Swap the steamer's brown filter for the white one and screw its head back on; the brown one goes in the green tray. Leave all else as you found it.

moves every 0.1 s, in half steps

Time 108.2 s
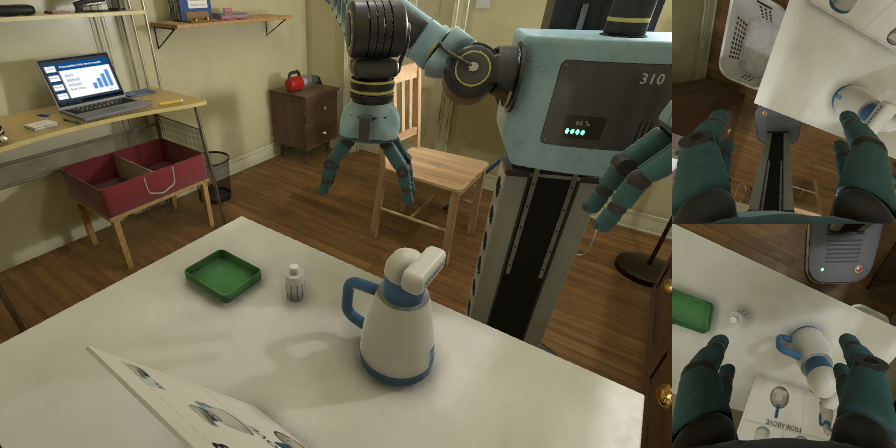C532 R513570389500600500597500476111t519434631i519566631m481566631r481434631e508504465 L582551332500600500403500524112t519566631i519434631m481434631r481566631e654509358

R502498502 L504498503
B500499496
B500497486
L502500502 B500494471
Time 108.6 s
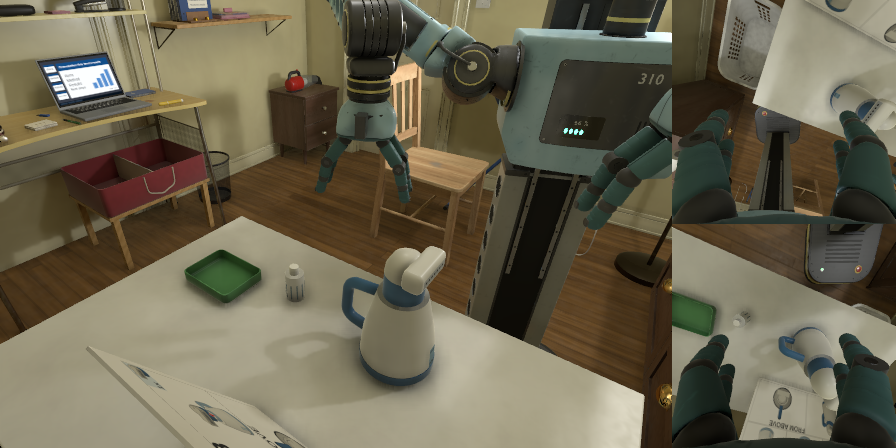C532 R511570392500600500597500474111t519434631i519566631m481566631r481434631e508504467 L579550333500600500404500526112t519566631i519434631m481434631r481566631e652509358

B501491457
R499500504 B501488445
B500486436
B500485429
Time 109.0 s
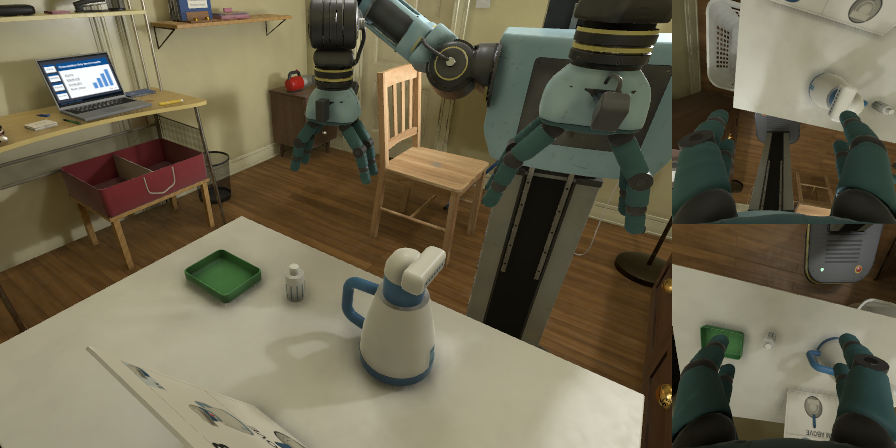C532 R498571413500600500591500458111t519434631i519566631m481566631r481434631e508504485 L555551344500600500409500542112t519566631i519434631m481434631r481566631e633509356

B500485425
B500485424
B500485427
B501486433
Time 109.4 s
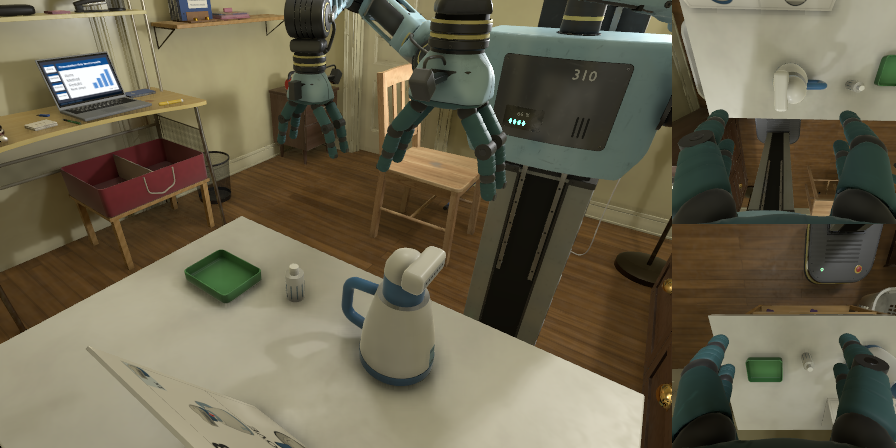C532 R488570443500600500579500439111t519434631i519566631m481566631r481434631e514504511 L529551363500600500421500561112t519566631i519434631m481434631r481566631e607509357

B501487442
B501490452
B500493465
B500496479
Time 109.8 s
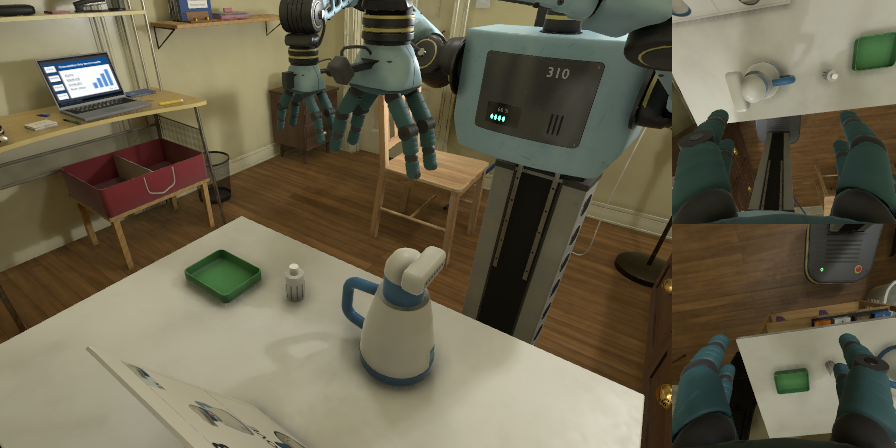C532 R485571462500600500571499430111t519434631i519566631m481566631r481434631e520504528 L515551377501600500429500571112t519566631i519434631m481434631r481566631e590509361

hold
hold
hold
hold
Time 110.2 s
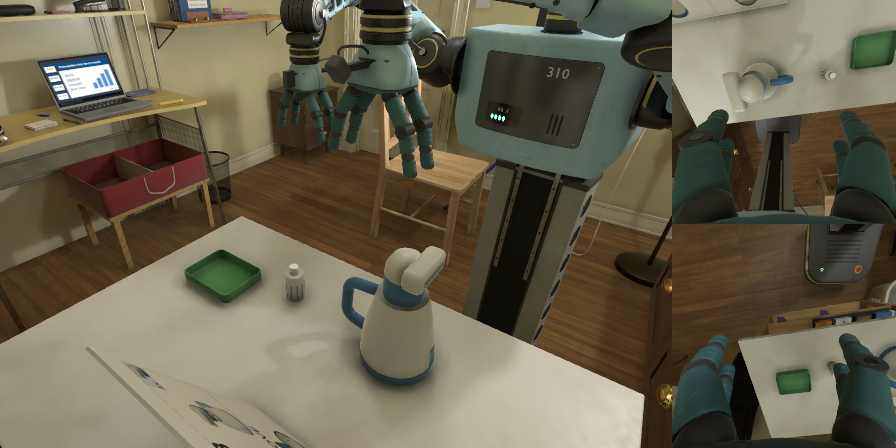C532 R485570462500600500571500429111t519434631i519566631m481566631r481434631e520504529 L515551377500600500430500571112t519566631i519434631m481434631r481566631e589509362

hold
hold
hold
hold
R509498491491500495500t500503500i500497500m500497500r500503500 L519506483511496510500
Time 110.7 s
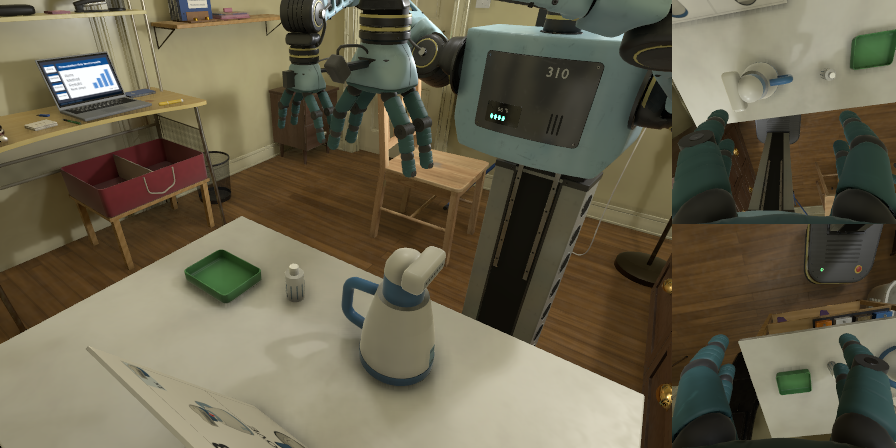C532 R485570462500600500571500429111t519434631i519566631m481566631r481434631e520504529 L515551377500600500430500571112t519566631i519434631m481434631r481566631e589509362

R515498484479500489500t500512500i500488500m500488500r500512500 L533512469522490517500
R520496475472498484500 L547516454531488525500
R525496469470498483500t500511500i500489500m500489500r500511500 L556520448534486529500
R525498467468498483500t500502500i500497500m500497500r500503500 L558524448536490532500
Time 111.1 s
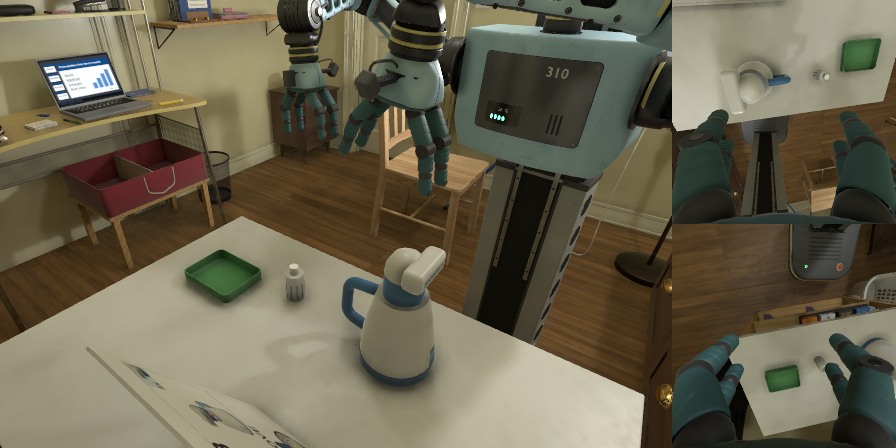C532 R487570459508599488571486431092t519446631i519554632m481554632r481446632e521507532 L520553372488598513427483566112t519566631i519434631m481434631r481566631e601511348

R525498465468500481500t500511501i500483501m500483501r500517501 L560526448535492534500
R526500461468498481500t500502500i500497500m500497500r500503500 L560530448533496535500
R527500457468498481500t500512500i500482500m500482500r500518500 L560534448531500537500
R530500450468498481500t500499499i500501499m500501499r500499499 L560540450527506538500
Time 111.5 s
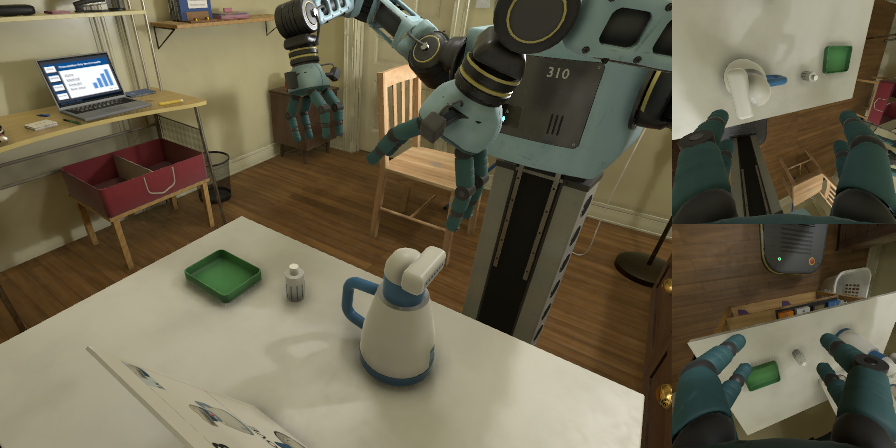C532 R492570452518594471568466435076t519453632i519545632m481545632r481455632e521511534 L529558364468590530431457558112t519566631i519434631m481434631r481566631e621520334

R533500442468498481500t500497499i500505499m500505499r500495499 L562544453522510540500
R538500433470498481500 L559550456516514541500
R542500423472496484500 L557552460510516542500
R543500415474496484500 L551554467502518543500
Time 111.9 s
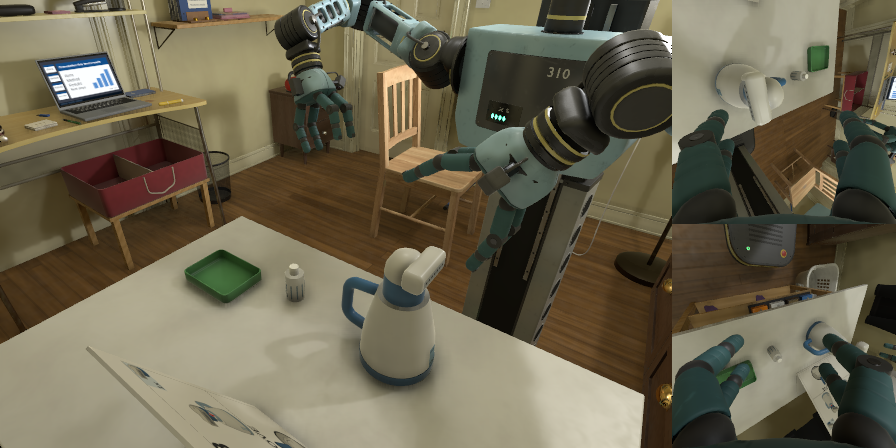C532 R497570442529585456565449443082t519450631i519549631m481549631r481451631e517517534 L538565357451577541447437557112t519566631i519434631m481434631r481566631e641532330

R542502411480496487500 L544554474494518544500
R542502407485496492500 L539554482486518542500
R542504407489496494500 L534554487480516541500
R538502407494496497500e417682417 L529552492476514539500
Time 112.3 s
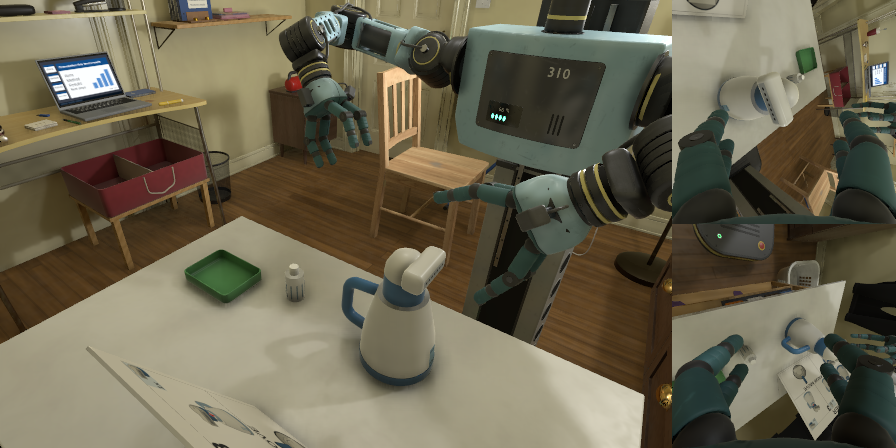C532 R505571427535579450563441450083t519450631i519550631m481550631r481450631e506530528 L544574353438566542470430565112t519566631i519434631m481434631r481566631e655540331

R536502406498498500500e427690390 L527550496474512539500
R535500402503498505500e437658365 L522548501472510538500
R537502400509498507500 L520546503470506538500
R539500399512496512500 L518546505470504538500
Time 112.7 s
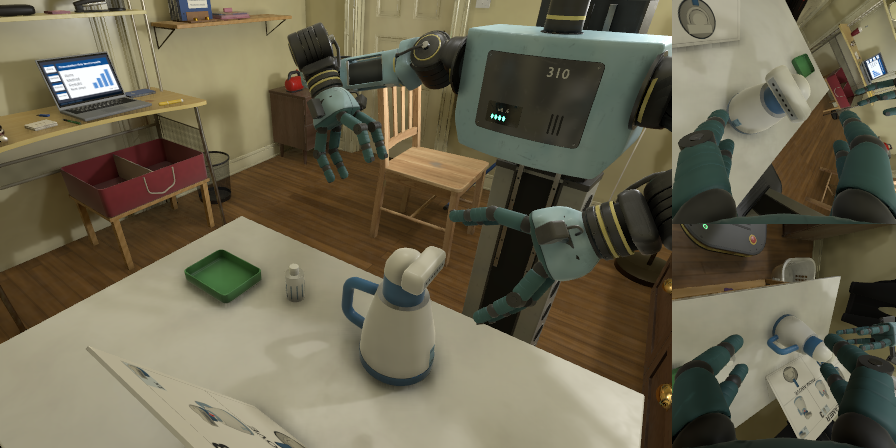C532 R510571412536580452564441450084t519450631i519550631m481550631r481450631e495557509 L547581353427558536488437577112t519566631i519434631m481434631r481566631e664544334

R539500399514496514500 L517544507468502538500
R537500400518496517500 L515544510468500536500
R535502402520496517500 L512542512468498536500
R535502402523496520500 L508542513466496535500
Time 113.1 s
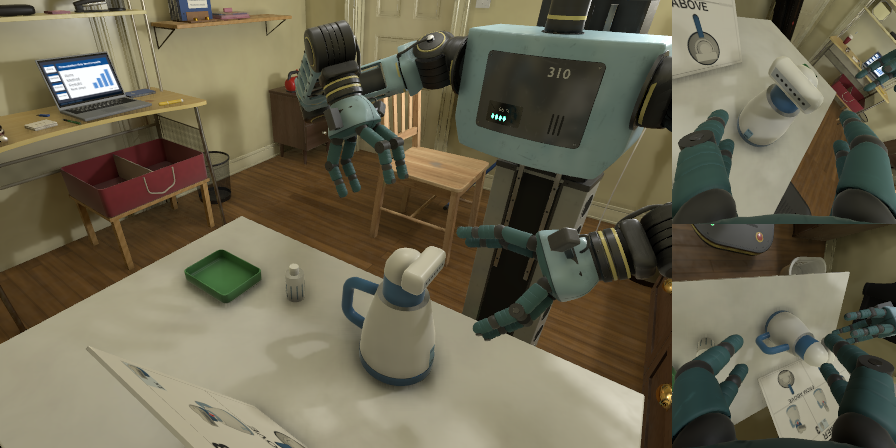C532 R516572396530587461570452447084t519450631i519550631m481550631r481450631e491561484 L549589354416548527500451587112t519566631i519434631m481434631r481566631e670546337

R534504406525496520500 L508538513468496536500
R529504417523496520500e509478402 L505532519473496532500e511530510
R524502433520498517500e519470398 L505526519477498529500e515550520
R518502444516498515500e517468416 L503522521480496525500e524580532
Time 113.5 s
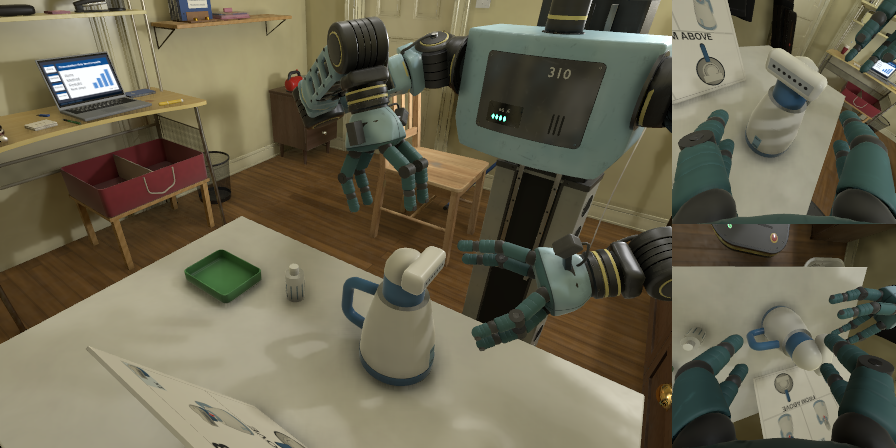C532 R521573382521594473575467443084t519450631i519550631m481550631r481450631e492557462 L550594355408535519506466594112t519566631i519434631m481434631r481566631e672550339

R518502446518498515500e518456420 L501522518480494525500e524590540
R519502442520498515500e524446419 L502528514478492527500e530606559
R520504436522496517500e533436412 L504534511475490531500e531616575
R521504430523496520500e544428406 L506536511473486534500e530622596
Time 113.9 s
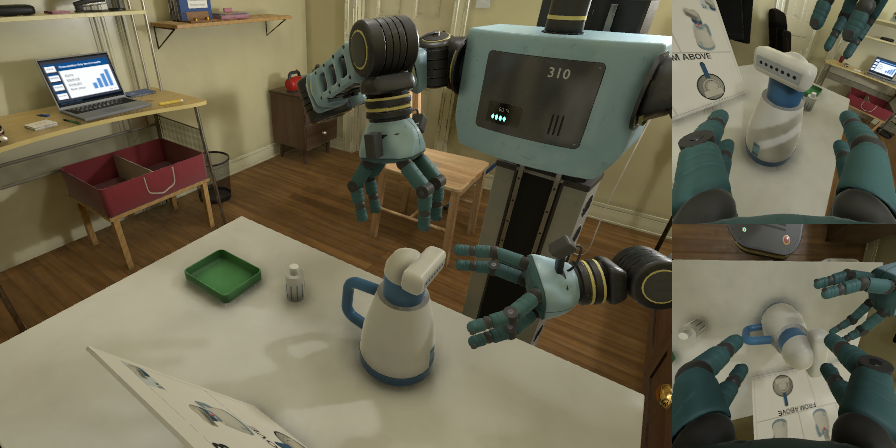C532 R523573372513598484578480441084t519450631i519550631m481550631r481450631e496549449 L549597358404523513508479597112t519566631i519434631m481434631r481566631e676565347

R521504430525496522500e554426407 L506540511472484536500e525616607
R519502438523498520500e561432414 L506540513472484536500e514604607
R516500450518498517500 L504538517475486533500e504584594
R509500469510500512500 L502526514483490522500e498554564
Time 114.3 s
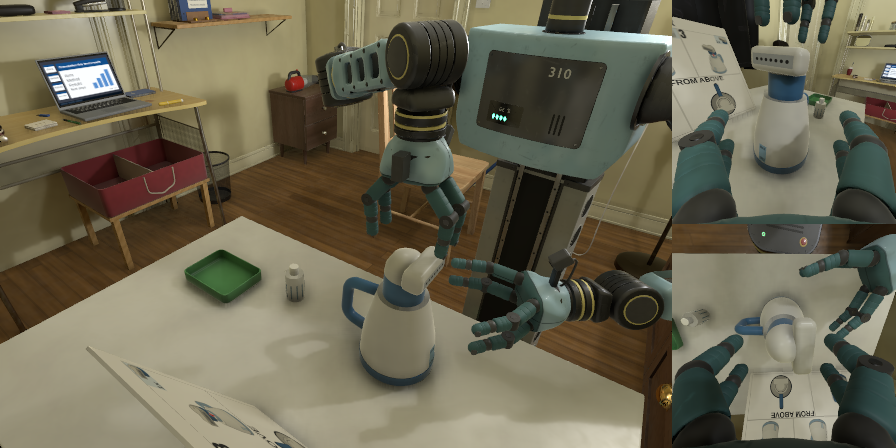C532 R527574362502600498581497441084t519450631i519550631m481550631r481450631e506538435 L550603360400505503503495600112t519566631i519434631m481434631r481566631e679582363

Le497528534
hold
hold
hold
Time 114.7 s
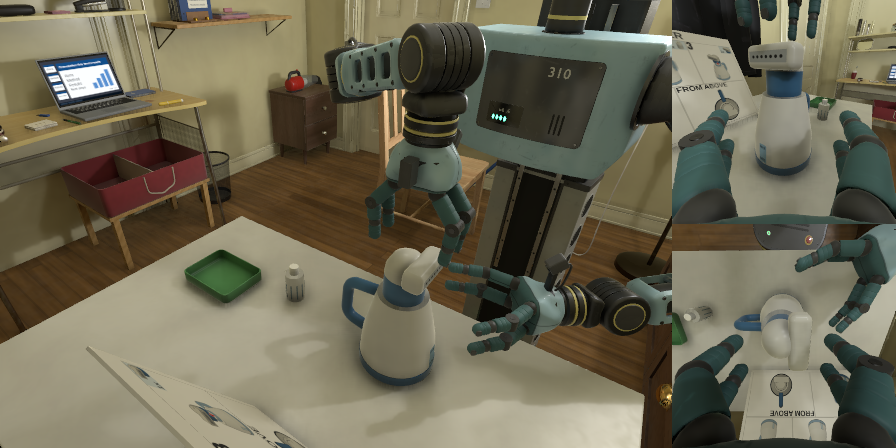C532 R527574360499600500581501441084t519450631i519550631m481550631r481450631e508537432 L550605360400500500500499600112t519566631i519434631m481434631r481566631e678586367

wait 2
L499498504
R501498506 L499498506
hold
L501498504
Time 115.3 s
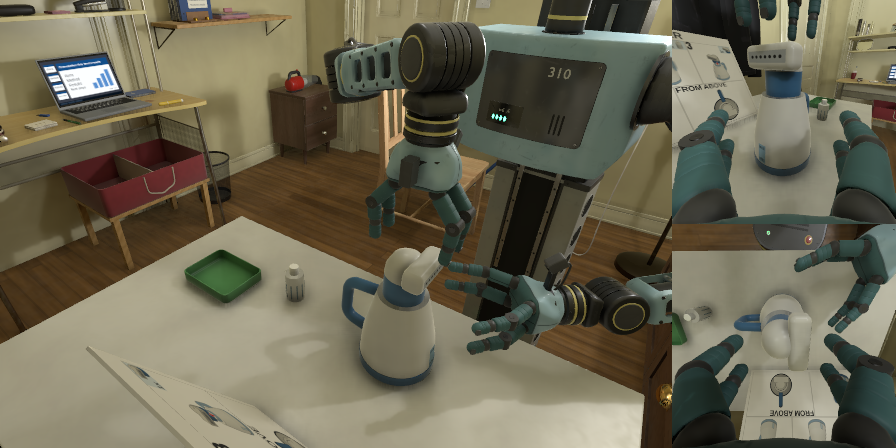C532 R527574360499600500581500441084t519450631i519550631m481550631r481450631e508537432 L550605361400500500500499600112t519566631i519434631m481434631r481566631e678586367

hold
R499498504
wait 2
R498514502500498498500 L480506501498500500500
R496534501 L451516501e453526487
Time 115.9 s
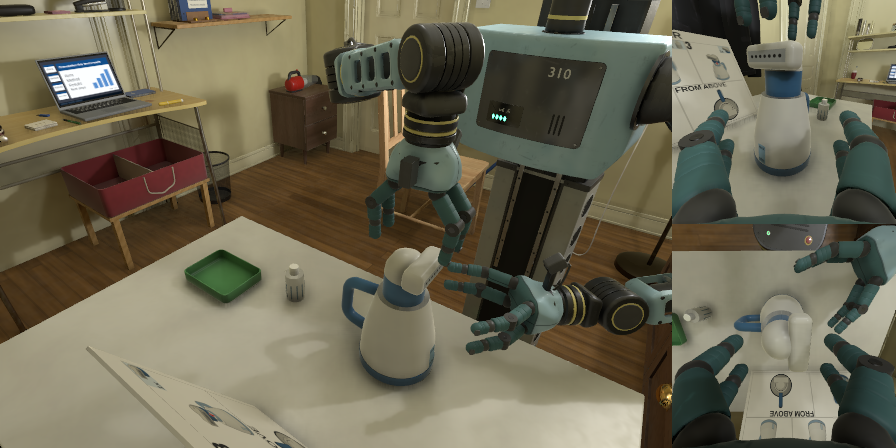C532 R527575360500600500581500441084t519450631i519550631m481550631r481450631e508537432 L548605361400500500500500600112t519566631i519434631m481434631r481566631e678586367

R496552501 L419518500e422540480
R496562501498498500500t500503500i500498500m500498500r500502500 L396514503498500500500t500498500i500502500m500502500r500497500e402544479
R500558502t500506500i500495500m500495500r500505500 L396506505t500495500i500505500m500505500r500495500e403540484
R502548502 L410500507t500495500r500495500e415530489
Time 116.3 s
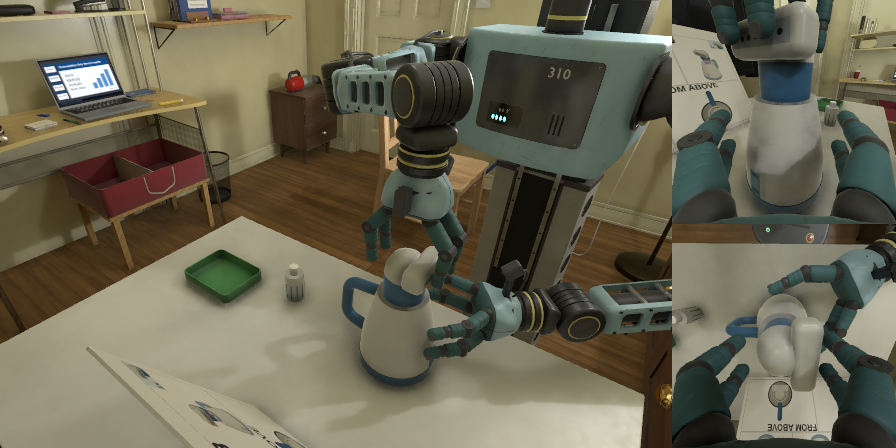C532 R526584360500600500581500442078t519454631i519548631m481548631r481452631e507541433 L533608360400500500500500600110t519563631i519437631m481437631r481563631e665593364

R504532503t500506500i500495500m500495500r500505500 L439498505t500495500i500505500m500505500r500495500
R502516502500500500500t500506500i500495500m500495500r500505500 Lt500495500i500505500m500505500r500495500
Rt500505500i500495500m500495500r500505500 Lt500495500i500505500m500505500r500495500
Rt500505500i500495500m500495500r500505500 Lt500495500i500504500m500504500r500496500
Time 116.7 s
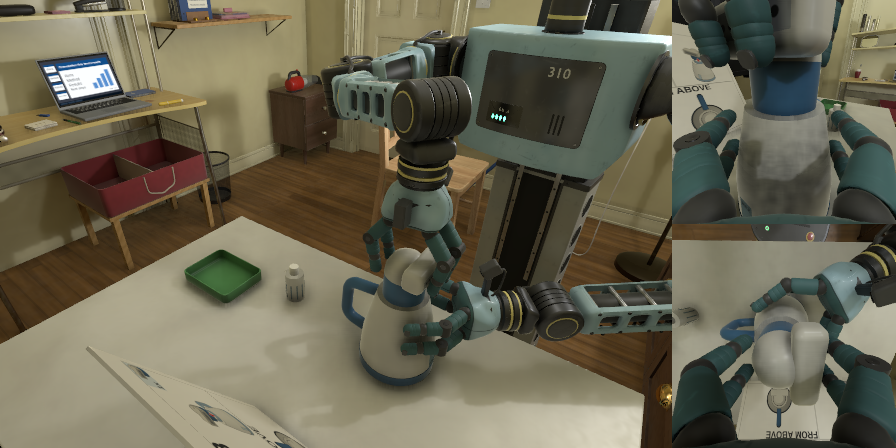C532 R527587360500600500581500442067t519460631i519544631m481543631r481458631e507543433 L527607360400500500500501600098t519556631i519443631m481442631r481558631e658595364

Rt500505500i500501500m500500499r500505500 Lt500496500i500504500m500504500r500501500
R499500504t500505500i500501500m500501500r500505500 Lt500496500i500504500m500499500r500501500
Rt500505500r500505500 Lt500496500i500504500m500499500
Rt500500501r500505500 L499500504t500496500i500504500
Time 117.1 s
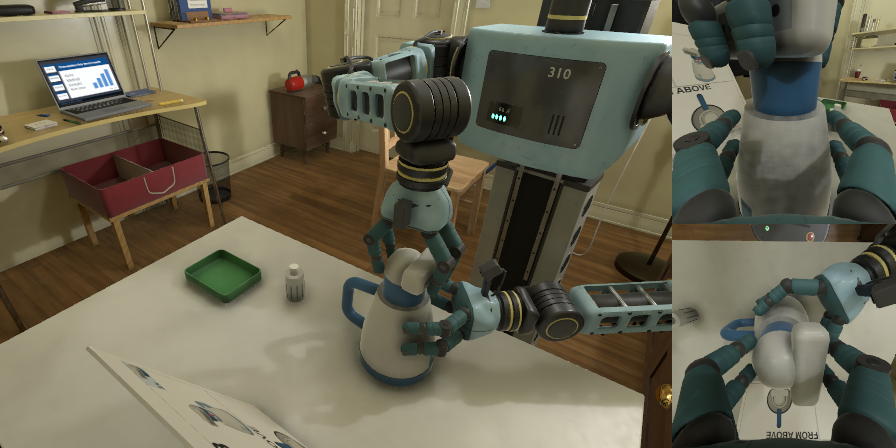C532 R527587360500600500581500442063t519465631i519545631m481544631r481463631e507543433 L527608360400500500500501600088t519552631i519447631m481442631r481560631e658595364

Rt500499500r500505500 Lt500496500i500504500
Rt500501500i500498500m500498500r500501500 Lt500496500i500504500
Rt500512498i500482499m500482499r500517497 Lt500496500i500504500
Rt500522495i500467495m500467495r500531492 Lt500495500i500504500
Rt500526492i500459490m500459490r500539486 Lt500495500i500504500
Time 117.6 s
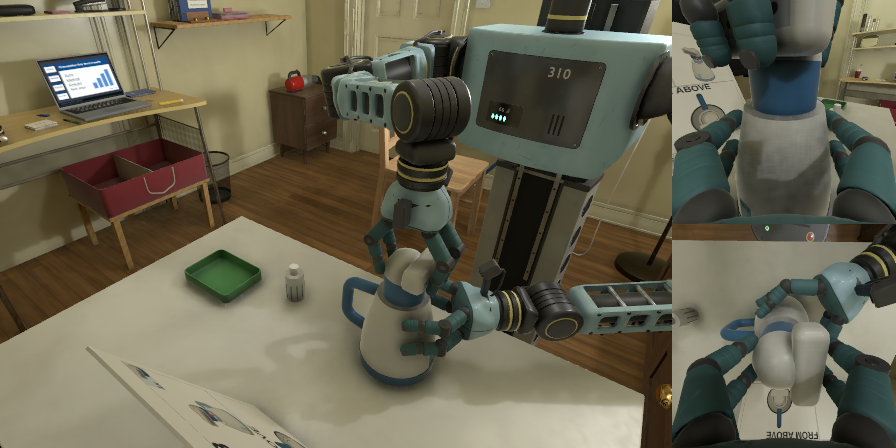C532 R527588360500600500581500442059t519467631i519542631m481542631r481465631e507543433 L527608360400500500500501600077t519545631i519452631m481441631r481559631e657595364

Lt500495500i500504500
Ri500460490 Lt500501500i500504500
Li500505500
Lt500493500i500510500m500512502r500488502
Lt500481498i500526497m500528502r500471502
R502498502500498500500 Lt500472496i500539492m500543499r500456499
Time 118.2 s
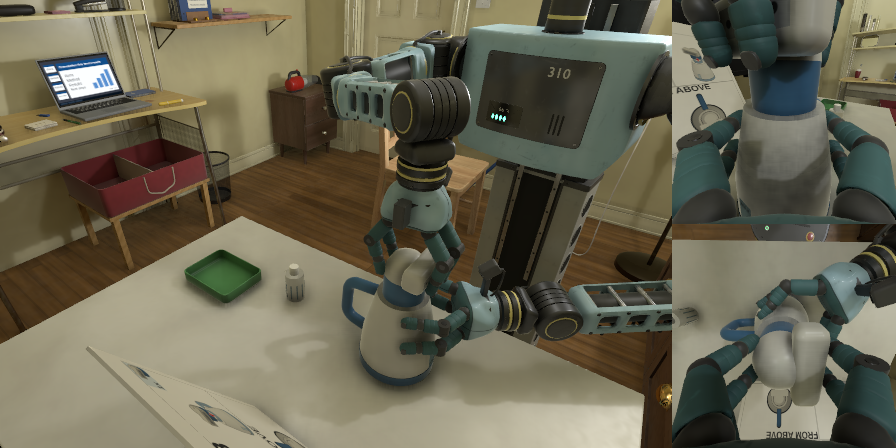C532 R527588360500600500581499442058t519468630i519542631m481542631r481466631e507543434 L527608360400500500500501600071t519543631i519456631m481444631r481556631e657595364

R502498502500494500500 Lt500472495i500541491m500544498r500456498
R502498502500484500500
R501498504500472500500 Lt500474496m500544498
R501498504500454500500
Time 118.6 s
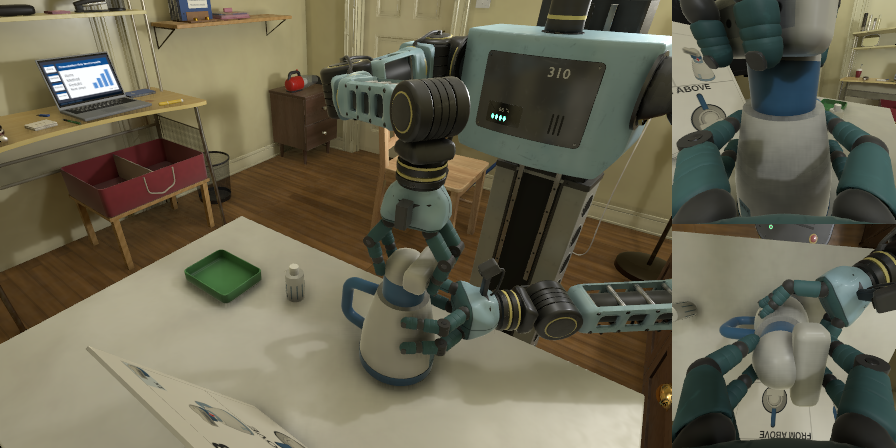C532 R526588360501600500586499449058t519468630i519542631m481541631r481466631e507543434 L527608360400500500500501600070t519542631i519456631m481444631r481556632e657596364

R501498504500434500500 Lr500458498
R503498507500412500500
R503498509500390500500
R503498509500372500500
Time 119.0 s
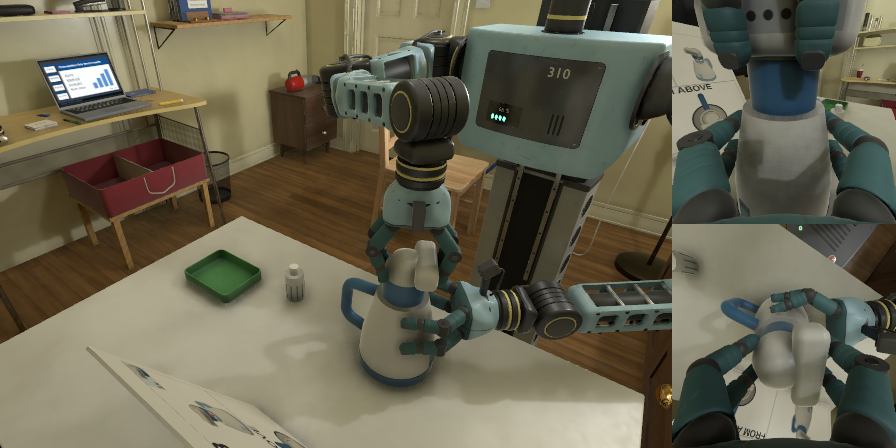C532 R526587360501600500600499495058t519468630i519542631m481541631r481466631e507543434 L527608360400500499499501600070t519542631i519456631m481444631r481555632e657596365

R503498509500364502500
R503498509500360502500
R501498508500360500500
R501498508500360500500
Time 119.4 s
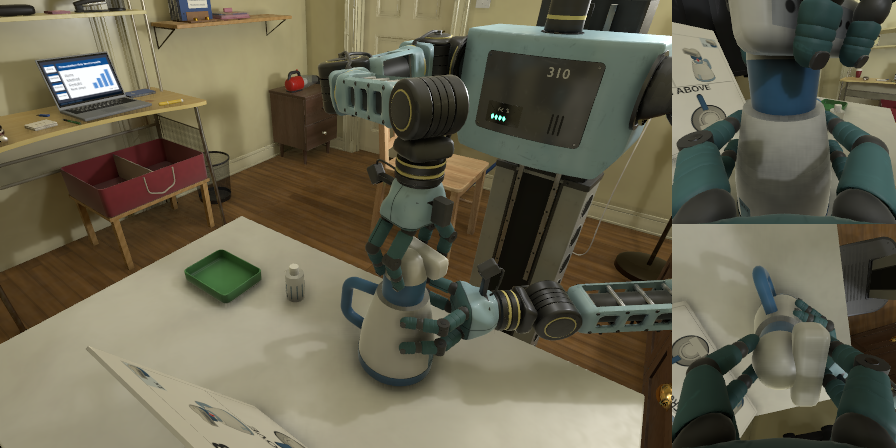C532 R526587361500600500576500565058t519468630i519542631m481541631r481466631e506542434 L527608360400500500500501600070t519542631i519456631m481444631r481556632e657596364

R501498506500360500500
R501498506500360500500
R499498506500360500500
R499498504500360500500
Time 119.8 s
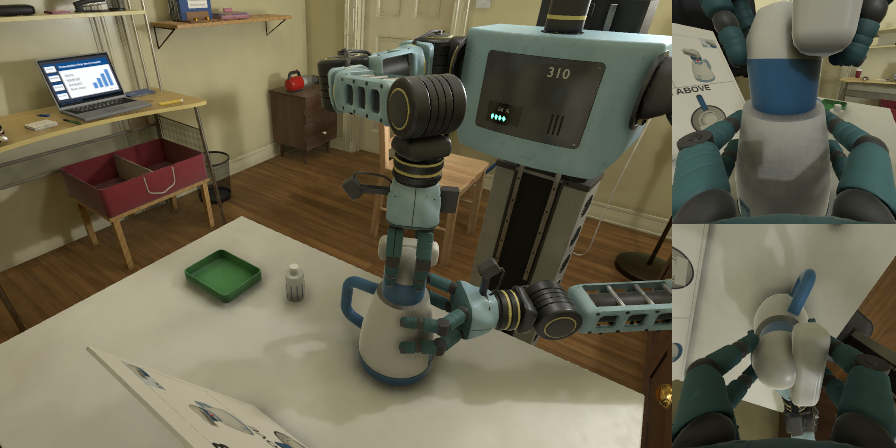C532 R525587362500600500509500600058t519468630i519542631m481541631r481466631e505541435 L527607360400500500500501600070t518542631i519457631m481444631r481556632e657596364

R498498502500360500500
R498498502500364500500
R500498502500374498500
R502498502500390498500
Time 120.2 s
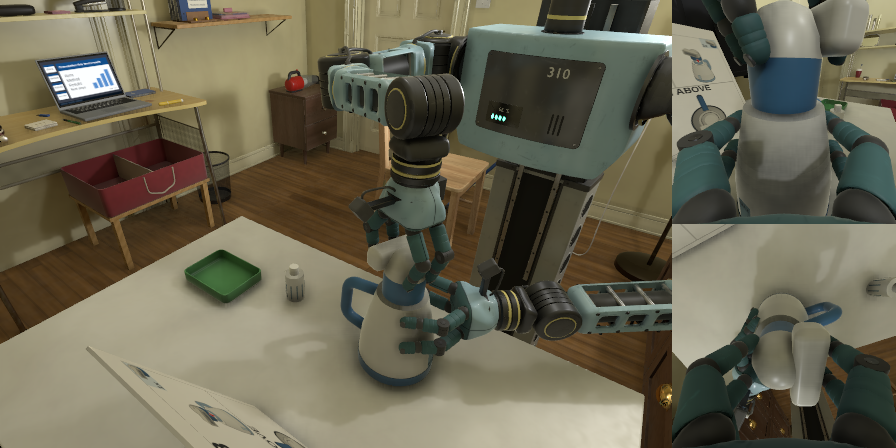C532 R525587361500600500440500580058t519468630i519542631m481541631r481466631e505540435 L527607360400500500500501600070t518542631i519457631m481444631r481556632e657596364

R502498502500414498500
R501498504498438500500t499516497i501473496m501473496r501526494
Rt500504500i500494500m500494500r500506500
Rt500498500i500502500m500502500r500498500
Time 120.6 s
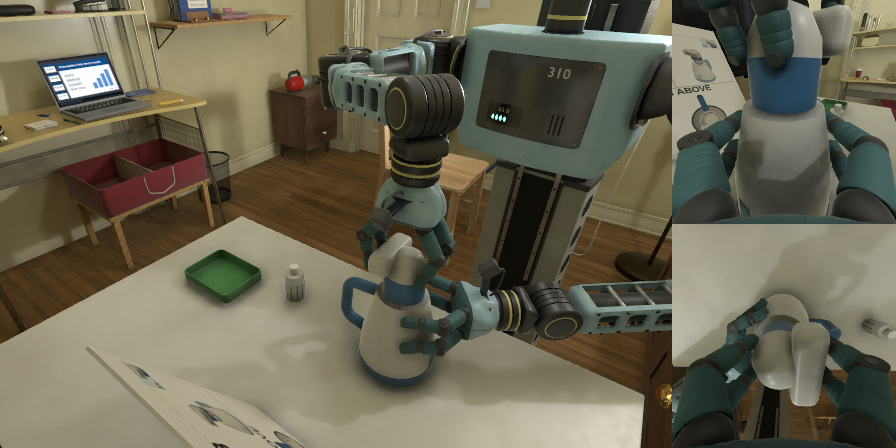C532 R525587361500600500417500556060t519466631i519543631m481542631r481465631e505539435 L527607360400500500500501600070t518542631i519457631m481444631r481556632e657596364

R503498507500494498500t500497500i500504500m500504500r500497500
Rt500492500i500506500m500507500r500492500
Rt499483500i500514500m500514500r500485500
Rt499482500i500510500m500509500r500487500
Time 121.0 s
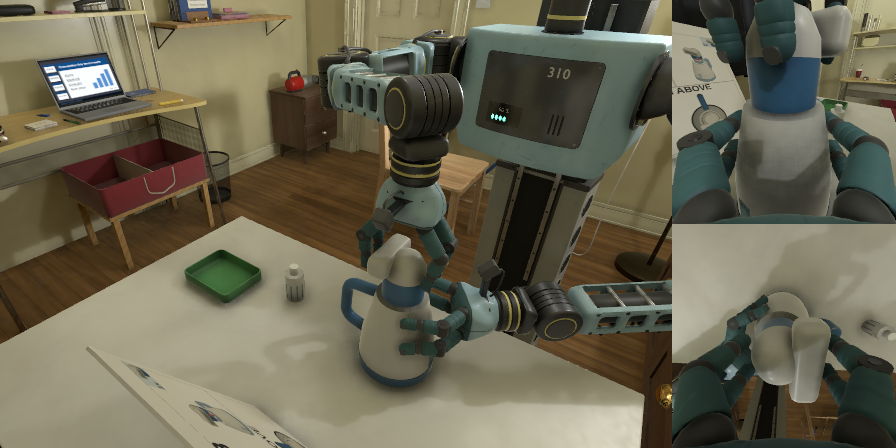C532 R525587361500600500416500554081t519454631i519552631m481551632r481455632e505539435 L527608360400500500500501600070t518542631i519456631m481444631r481555632e657596364

Rt499490500i500503500m500502500r500492500
Rt500499500i500496499
Ri500496500
Ri500497500
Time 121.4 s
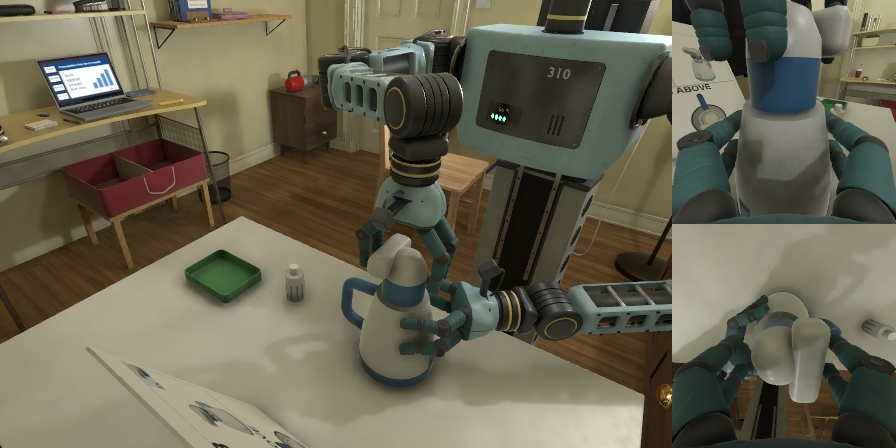C532 R525587361501600500416500555085t519449631i519551631m481551631r481450631e505539435 L527608360400500500500501600070t518542631i519456631m481444631r481555632e657596364

Rt500501500
R500494502
R500476502
R502456502500504500500
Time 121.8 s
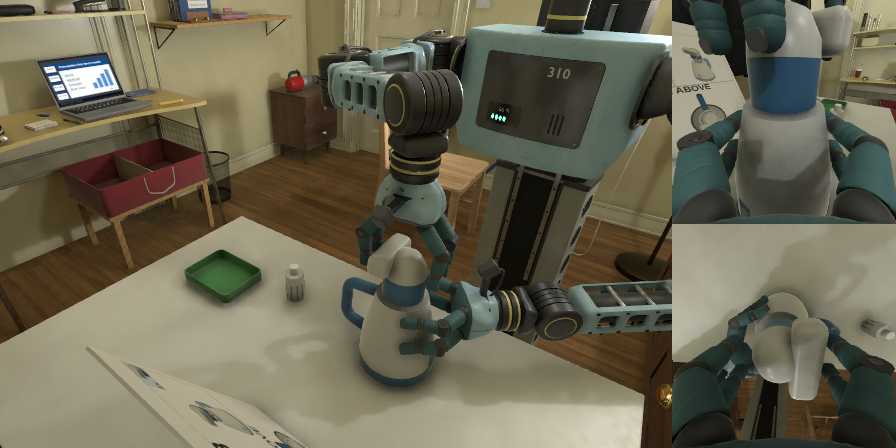C532 R525585361501600500416501555084t519450631i519550631m481551631r481450631e505539435 L527608360400500500500501600070t518542631i519456631m481444631r481555632e657596364

R502438502500518500500
R502436502500542500500
R502454502500580500500
R502474502500612500500
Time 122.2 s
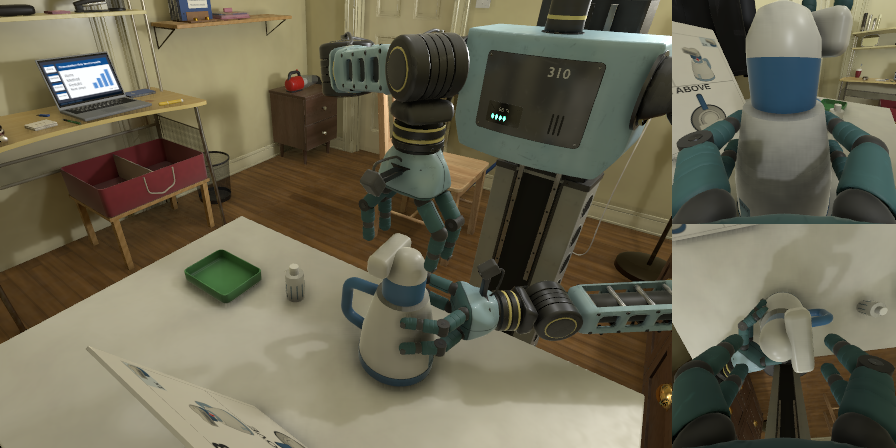C532 R525576361501600500434501575084t519450631i519550631m481551631r481450631e506535435 L527608360400500500500501600070t518542631i519456631m481444631r481556632e657596364

R502490502500634500500
R502496502502642500500
R502498502502646500500
R502500502502646500500
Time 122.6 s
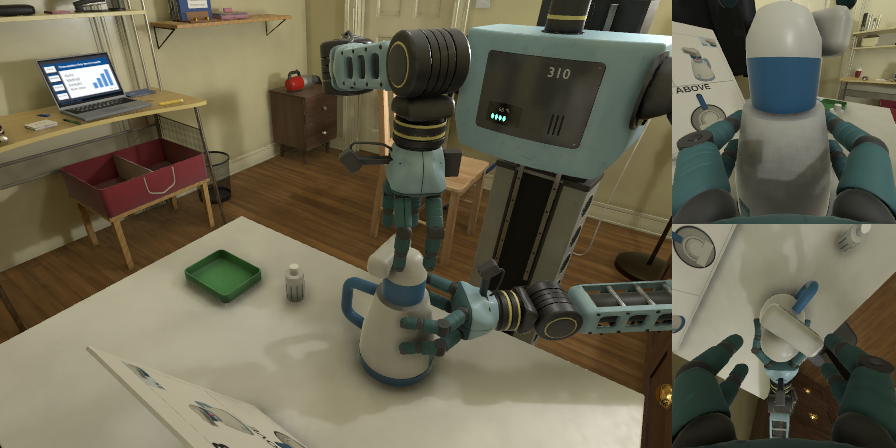C532 R525576361501600500507500600084t519450631i519550631m481551631r481450631e506534434 L527608360400500500500501600070t518542631i519456631m481444631r481556632e657596364

R502500502500646500500
R500500502500646500500e500506500
R500498502500646500500
R502498502500646500500 Lm500543498r500459498
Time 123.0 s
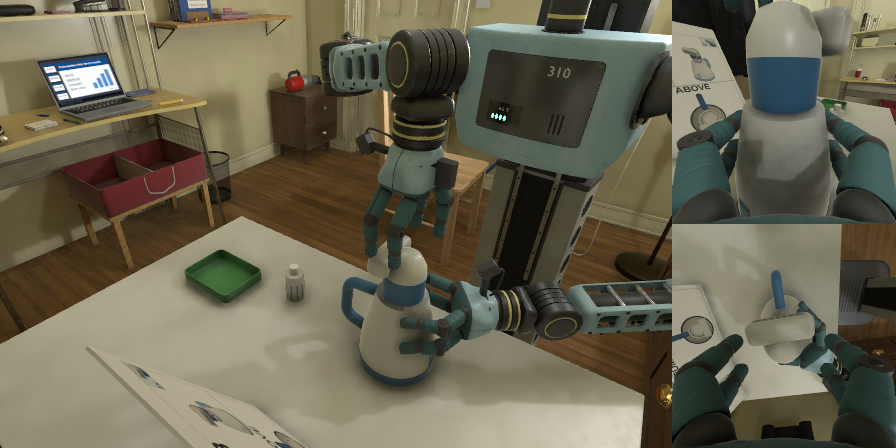C532 R525576361501600500577500564084t519450631i519550631m481551631r481450631e506535434 L527608360400500500500501600070t518542631i519456631m481444631r481556632e657595364

R502500502502648500500
R502500502502648500500
R502500502500648500500
R502506502500638500500t500506501i500495500m500496500r500504500
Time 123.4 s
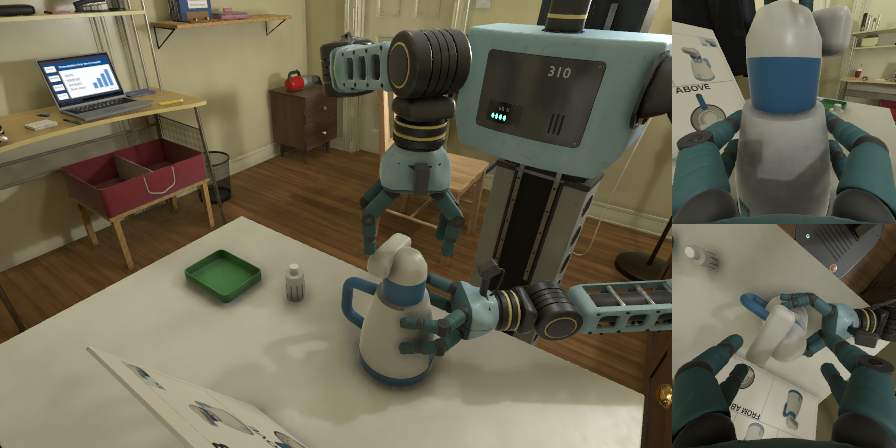C532 R525576361500600500599500487084t519450631i519550631m481551631r481450631e506535434 L527608360400500500500501600070t518542631i519456631m481444631r481556631e657595364

R501528504500610500500
R501548504500578500500t500505500
R502562502500544500500t500504500i500495500m500496500r500504500
R502558502t500504500i500495500m500496500r500504500
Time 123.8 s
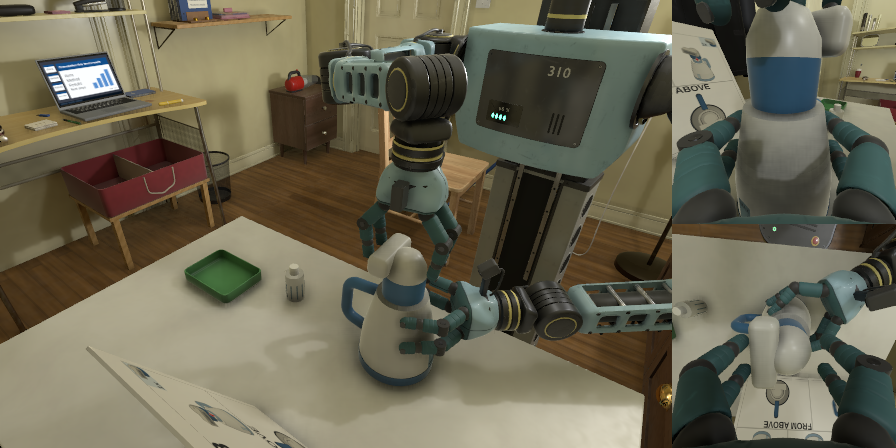C532 R525583361500600500584500446072t519456631i519545631m481546631r481454631e506538435 L527608360400500500500501600070t518542631i519456631m481444631r481556631e657595364

R502538502t500504500i500495500m500496500r500504500
R502520502t500499500i500495500m500496500r500504500
Rt500499500i500495500m500496500r500499500
Ri500495500m500496500
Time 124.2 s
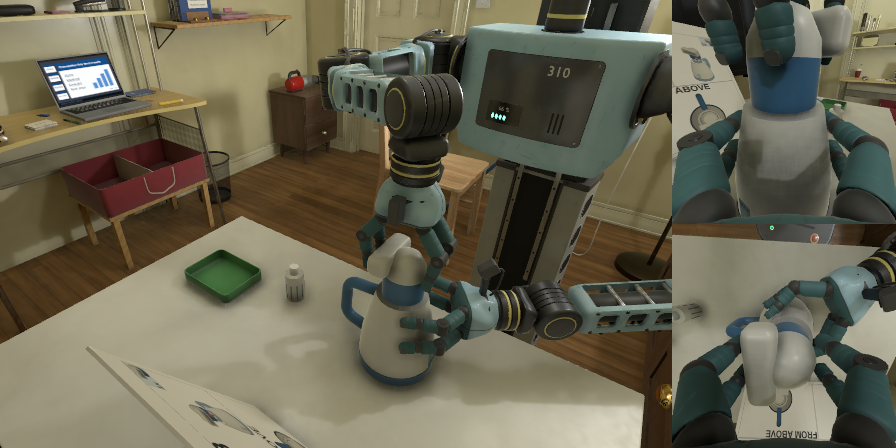C532 R525587361500600500584500445066t519456631i519539631m481542631r481455631e505540435 L527608361400500500500501600070t518542631i519456631m481444631r481556631e657595364

Ri500495500m500496500
Ri500495500m500496500
Ri500495500m500495500
Ri500495500m500495500
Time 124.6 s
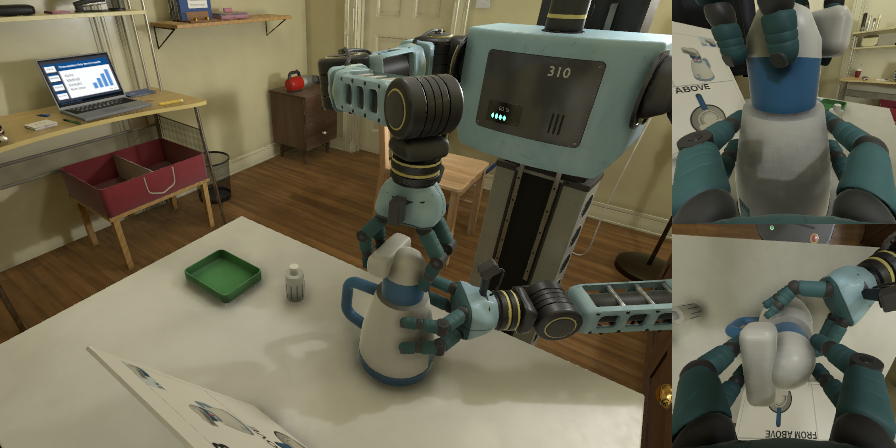C532 R525587361500600500584500445062t519456631i519535631m481538631r481454631e505540435 L527608361400500500500501600070t518542631i519456631m481444631r481556631e657595364

R502498500i500500499m500495500
Rm500499500
Rt500507500i500489499m500489499r500511500
Rt500518498i500474494m500475494r500527497
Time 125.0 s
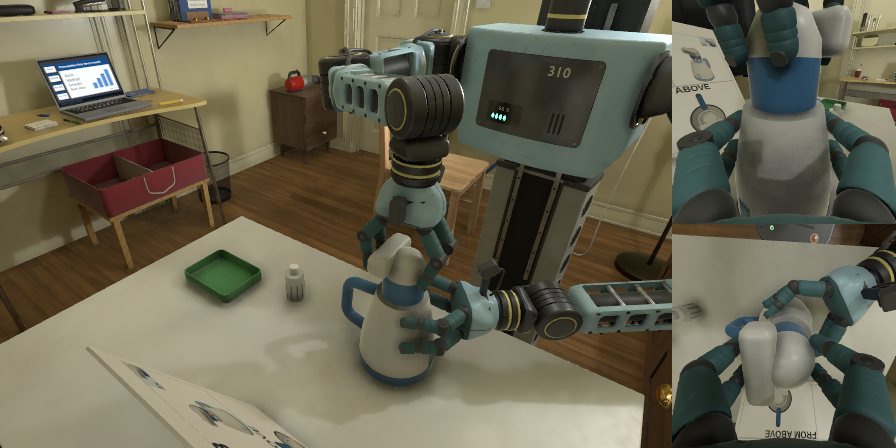C532 R525587361500600500584500445060t519457631i519533631m481535631r481455631e506540435 L527608361400500500500501600070t518542631i519456631m481444631r481556631e657595364

Rt500527495i500462487m500462487r500541491
Rt500527495i500463486r500541491
hold
R502498500500490500500i500463486m500463487
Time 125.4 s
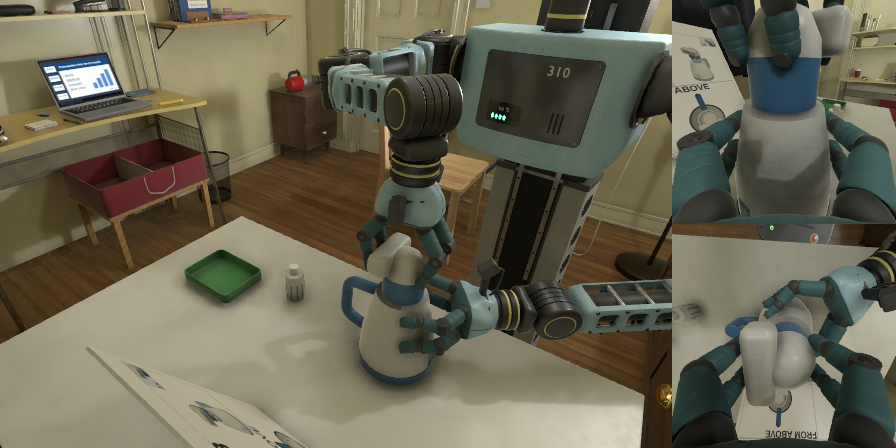C532 R525587361500600500584500446057t519459631i519532631m481534631r481457631e505540435 L527608361400500500500501600070t518542631i519456631m481444631r481556631e657595364

R500498498500476500500
R500498498500452500500
R501498496500428500500
R501498496500402500500 Li500541491r500460499
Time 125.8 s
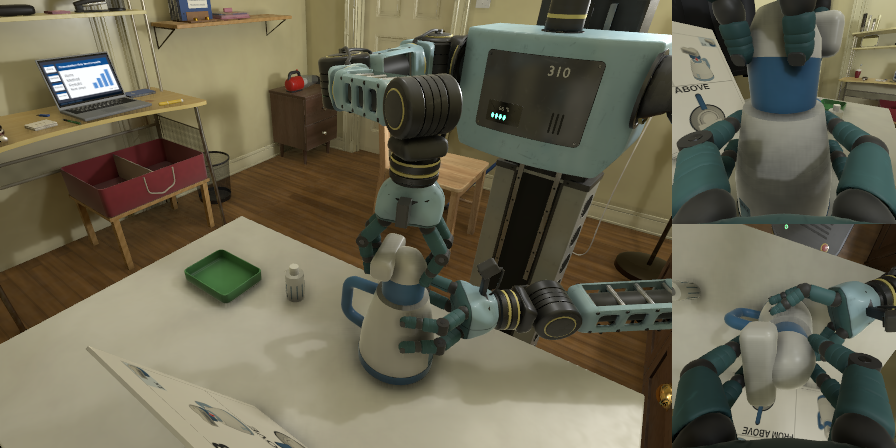C532 R525587361501600500595499470057t519459631i519532631m481534631r481457631e506540435 L527608361400500500500500600070t518542631i519456631m481444631r481556631e657595364

R501498494500382500500
R501498494500366500500
R503498492498358500500
R503498492498356500500
